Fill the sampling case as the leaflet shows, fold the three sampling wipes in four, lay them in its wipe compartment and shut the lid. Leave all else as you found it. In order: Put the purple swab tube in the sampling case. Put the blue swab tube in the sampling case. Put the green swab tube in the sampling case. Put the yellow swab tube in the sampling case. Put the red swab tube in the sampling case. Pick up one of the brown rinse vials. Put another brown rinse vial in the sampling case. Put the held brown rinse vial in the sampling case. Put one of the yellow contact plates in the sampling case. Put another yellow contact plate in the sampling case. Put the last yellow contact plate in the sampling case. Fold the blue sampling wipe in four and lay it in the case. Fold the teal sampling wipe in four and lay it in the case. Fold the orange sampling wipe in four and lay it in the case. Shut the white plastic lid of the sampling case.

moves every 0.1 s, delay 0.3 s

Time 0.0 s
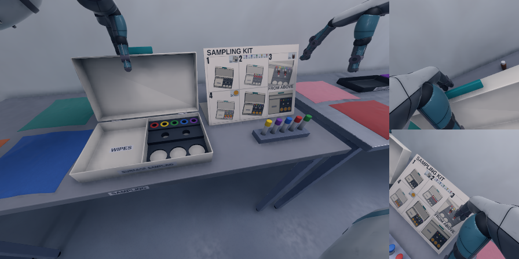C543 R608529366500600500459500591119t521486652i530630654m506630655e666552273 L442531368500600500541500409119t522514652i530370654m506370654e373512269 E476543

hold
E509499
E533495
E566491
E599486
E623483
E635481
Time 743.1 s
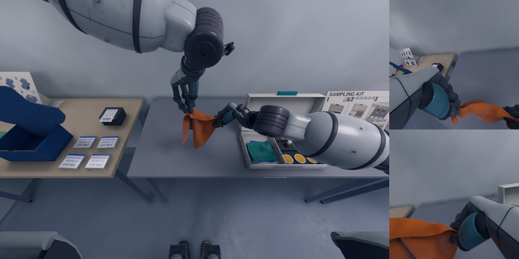C550 R526610353438578511521502598000t520549653i532562655m505559654e657572268 L493582345509599486568483429000t520452654i531437655m506439654e399485317 E500550

R509490491496495490500e501484506 L501505493499511498500
R508491491496495490500 L500505493499511498500
R507491490496495490500 L500505493500511499500e492503497
R507492489496495491500 L501506493499511499500e494501497
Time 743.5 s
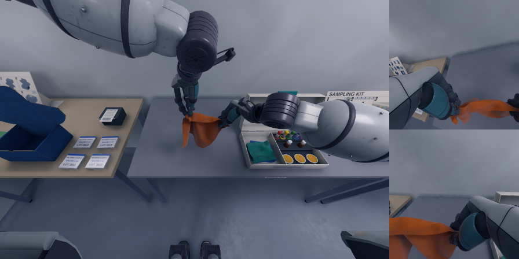C550 R531606349450587502514505599000t520550653i532562655m505560654e658565270 L493584342508598483554481418000t520452654i531437655m506439654e395487316 E500550

R507492490496496491500 L502506493499511499500e493504498
R506493490496496491500 L501507493499510499500
R505492490496496491500 L500507493500510499500
R505494490496496491500 L500507493500510499500
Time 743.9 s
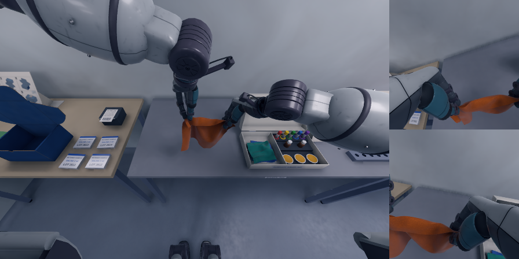C550 R535603344462593494508509599000t520550653i532562655m505560654e658561272 L494586339506598480539479410000t520452654i531437655m506439654e392488315 E500550

R504494491496496491500 L501507493499510499500
R504494490496496492500t505529488 L501507493499509499500
R504495491497496492500 L501507493499508499500
R503495491497496492500 L501507494499508499500
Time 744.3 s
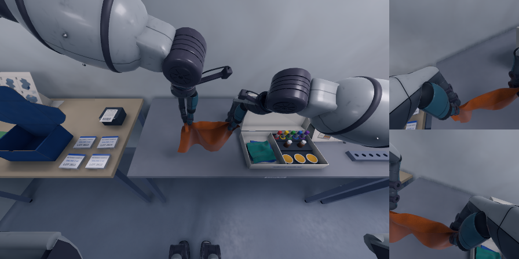C550 R537600339475596487504514599000t520550653i532562655m505560654e656558276 L494589336504598479524479405000t520452654i531437655m506439654e389492315 E500550

R502496491497497493500 L500508494499508499500
R502496492497497494500 L500508494500508499500
R501497492497497494500 L501507494500507499500e497501499
R501497492498497494500 L501506495499506500500e498501500
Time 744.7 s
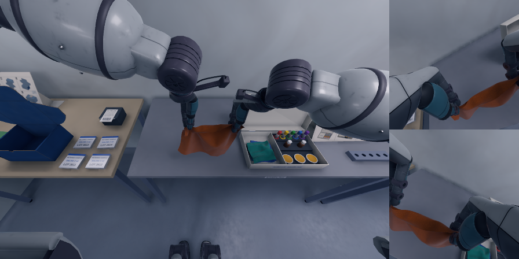C550 R539598334487597482500518598000t520550653i532562655m505560654e654556280 L494592333502597477512477403000t520452654i531437655m506439654e386495315 E500550

R501498493498497495500 L501506496499505500500
R501498495498498495500 L501505496500505499500
R500499495498499496500 L500505496500504499500
R500499497499499498500
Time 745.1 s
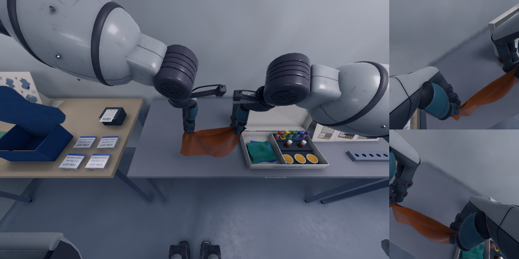C550 R540596330496598478498522598000t520550653i532562655m505560654e653555283 L494595330500597476502476403000t520452654i531437655m506439654e385496315 E500550

L500501500500501500500
R501500500
hold
hold
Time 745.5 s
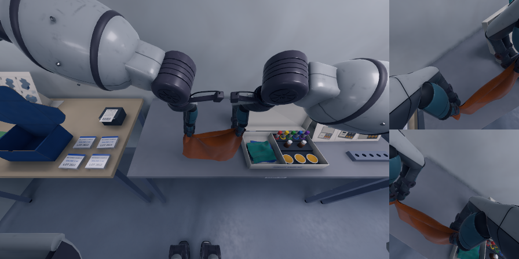C550 R541596329501597476497524597000t520550653i532562655m505560654e652555285 L494597329500597476497476403000t520452654i531437655m506439654e385497315 E500550

hold
hold
hold
hold
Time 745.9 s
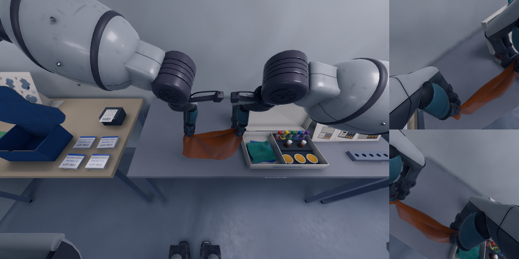C550 R541596329501597476497524597000t520550653i532562655m505560654e651555285 L494597329499597476497476403000t520452654i531437655m506439654e384497315 E500550

hold
hold
hold
R501502500 L501501500
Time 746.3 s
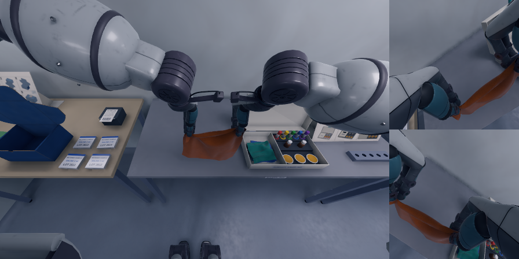C550 R541596329501597476497524597000t520550653i532562655m505560654e651555285 L494597329499597476497476403000t520452654i531437655m506439654e384497315 E500550

R502504500 L502504499
R504508500 L504508499
R507511500 L507512499
R509514499e507500488 L509515499
R510516499 L509517499
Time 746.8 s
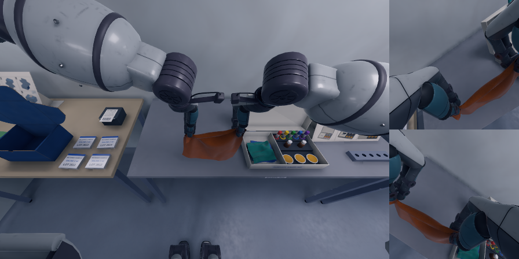C550 R542598329501597476497524597000t520550653i532562655m505560654e652555284 L495599329499597476497476403000t520452654i531437655m506439654e386498317 E500550

R510517500500500500500 L509518500e514508511
R509518501 L508519500e514507510
R507517505501500500500 L506517505e510508508
R505515509502500500500 L504516509501500500500e507511507
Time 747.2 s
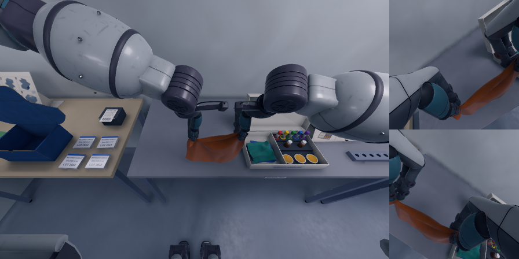C550 R546605328501597476497524597000t520550653i532562655m505560654e655556278 L499606328499597476497476403000t520452654i531437655m506439654e391502321 E500550

R502516512502500500500 L501516512502500500500e504512506
R501514514503500500500 L500514514
R500513514503500501500 L500513515502500500500
R500513514503500501500 L500513515503500500500
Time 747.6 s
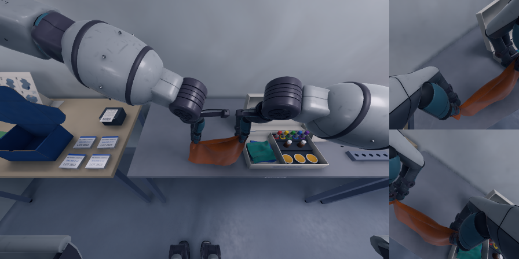C550 R548612332501597478497522597000t520550653i532562655m505560654e656559276 L501613332499597477497477403000t520452654i531437655m506439654e395506325 E500550

R500513515504500500500 L500513514
R500513515503500500500 L500513515502500500500
R500512515503500500500 L500512516503500499500e502507503
R500512515503500500500 L500513516
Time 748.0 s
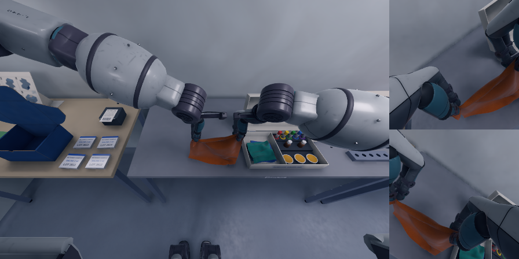C550 R548618339501598482497518598000t520550653i532562655m505560654e655562277 L501619339499598480497480402000t520452654i531437655m506439654e396511327 E500550

R500512515503500500500 L500513515502500500500
R500512515503500500500 L499512515502500500500
R500512515504500500500 L499512516503500500500
R500512515504500501500 L499512515503500500500
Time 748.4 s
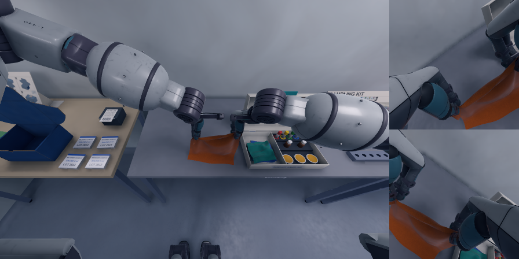C550 R548623345501599485497515599000t520550653i532562655m505560654e654565278 L501625345499598482496482402000t520452654i531437655m506439654e397514328 E500550

R500512516503500501500 L500512515e504507503
R500513515503500500500 L501512516502500500500e504506503
R500513515503500500500 L500513516503500500500e503508503
R500513515503500500500 L499514515e502510503
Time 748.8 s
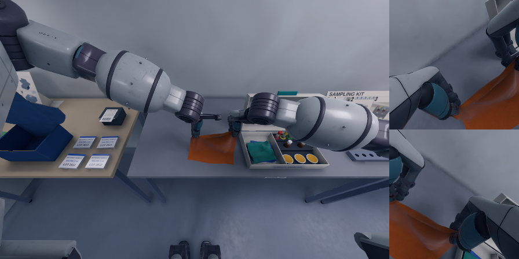C550 R548628353500599490497510599000t520550653i532562655m505560654e653568279 L501630352499599485496485401000t520452654i531437655m506439654e398518329 E500550

R500512516503500500500 L500512515502500499500e502509503
R500511515503500500500 L500511516503500499500
R500512515504500500500e497503503 L500512516503500500500
R500512515504500501500 L500512515502500500500
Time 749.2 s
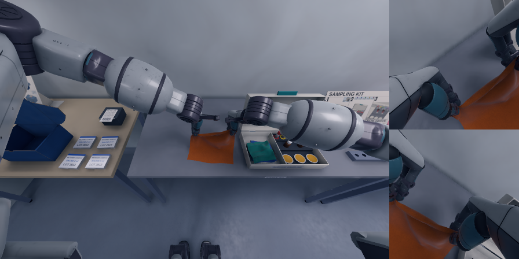C550 R548634359501600494497506600000t520550653i532562655m505560654e651571281 L501636359499599488496488401000t520452654i531437655m506439654e399522330 E500550

R500510514503500501500 L500511513502500500500
R500510510502500500500 L499511511502500500500
R500506508 L499506508
R500503505501500500500 L500503505
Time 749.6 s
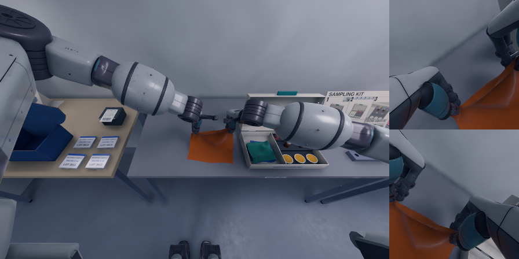C550 R548639366500600498497502600000t520550653i532562655m505560654e649573282 L501641366499600491496491400000t520452654i531437655m506439654e401526332 E500550

R500501502 L500501502501500500500
hold
hold
hold
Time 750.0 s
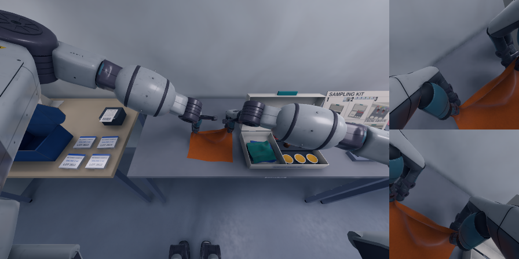C550 R549641369500600499497501600000t520550653i532562655m505560654e648574283 L501643369499600493496493400000t520452654i531437655m506439654e401528332 E500550

hold
hold
L500500500
hold
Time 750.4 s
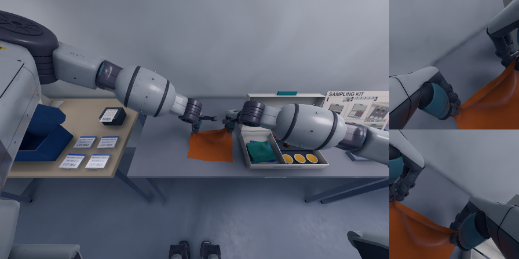C550 R549641369500600500497500600000t520550653i532562655m505560654e648574283 L501643369499600493496493400000t520452654i531437655m506439655e401528332 E500550

hold
R500500499 L500500499
R500500497501501500500 L500500498499501500500
R499501494501502500500 L499500496498502500500
R499501490501503500500 L498500493496502500500
R499501487501504500500 L498501490495503500500e498494499
R499502484501505500500 L498501487494503500500
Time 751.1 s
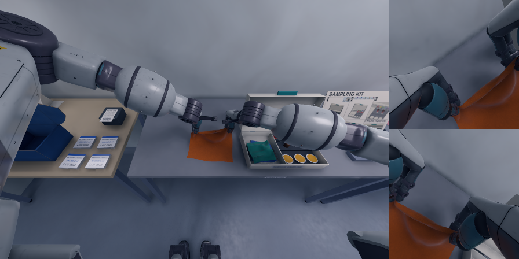C550 R549641368500600500498500600000t520550653i532562655m505560654e648574282 L501643368499600492495492400000t520452654i531437655m506439655e401528332 E500550

R498503483501505500500 L498502486493503500500t505467486
R498503483501504500500 L498502486492502500500
R498504483501502500500 L498503486492501501500
R498504483501500500500e503500495 L498505486493501501500
